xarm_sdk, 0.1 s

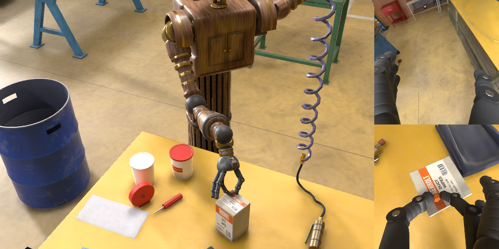R 803 -239 195, 64 -8 -76, -1 -99 10, 10, tips 0 -16 145, 23 78 145, 0 12 147, -23 77 145. L 457 633 713, 61 62 -50, 53 -78 -33, 126, tips 0 76 145, 23 -74 147, 0 -74 147, -23 -74 147. Camera 1875 -727 1493, -75 22 -63, 31 95 -4
right.set_servo_cartesian([802.6, -238.6, 195.1, 172.2, -39.9, 4.7])
right.set_gripper_position(70)
right.move_thumb(0.0, -15.7, 144.7)
right.move_index(23.0, 77.7, 145.2)
right.move_middle(0.0, 12.4, 146.9)
right.move_ring(-23.0, 76.9, 145.3)
left.set_servo_cartesian([457.2, 632.5, 712.8, -146.7, -53.5, 6.5])
left.set_gripper_position(850)
left.move_thumb(0.0, 75.7, 144.9)
left.move_index(23.0, -74.1, 146.5)
left.move_middle(0.0, -74.1, 146.5)
left.move_ring(-23.0, -74.1, 146.5)

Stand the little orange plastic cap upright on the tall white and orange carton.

right.set_servo_cartesian([801.7, -238.8, 195.6, 172.2, -39.9, 4.7])
right.set_gripper_position(111)
right.move_thumb(0.0, -19.7, 143.7)
right.move_index(23.0, 77.6, 145.2)
right.move_middle(0.0, 14.6, 146.6)
right.move_ring(-23.0, 77.0, 145.3)
left.set_servo_cartesian([456.4, 631.9, 713.6, -146.7, -53.5, 6.5])
